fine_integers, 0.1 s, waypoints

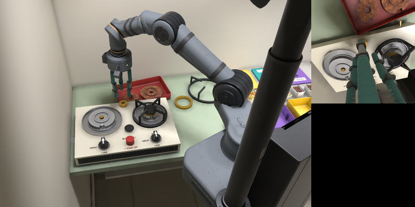R 639 132 142, 0 0 -100, 13 -99 0, 48. Base. Camera -287 565 987, 62 -41 -67, -54 -84 1
63888,13162,14230,31334,2121,42,4763,0,0,0

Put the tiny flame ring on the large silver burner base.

63874,13233,9483,31312,2086,50,4762,-62,36,-1
